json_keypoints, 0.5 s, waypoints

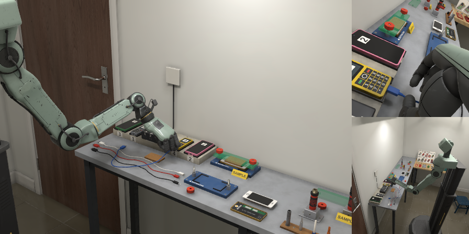R 608 -361 851, 23 -7 -97, -28 -96 0, 8, tips 22 37 129, 24 76 130, 8 53 89, -13 49 78. Base. Camera -976 -1083 1728, 85 37 -38, 40 -92 0
{"arm": {"points": [580.0, -351.8, 967.2, 612.1, -347.0, 850.8, 604.1, -374.2, 850.9], "thumb": [22.0, 36.8, 128.7], "index": [23.6, 75.9, 130.4], "middle": [8.1, 52.5, 88.6], "ring": [-13.4, 48.8, 78.5]}, "base": [0.0, 0.0, 0.000]}

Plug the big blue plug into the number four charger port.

{"arm": {"points": [571.7, -339.2, 974.9, 612.8, -338.2, 861.0, 603.2, -369.1, 861.8], "thumb": [22.0, 34.3, 128.7], "index": [23.6, 77.9, 130.4], "middle": [8.1, 52.7, 89.0], "ring": [-13.5, 48.9, 78.7]}, "base": [-0.1, 0.0, 0.000]}
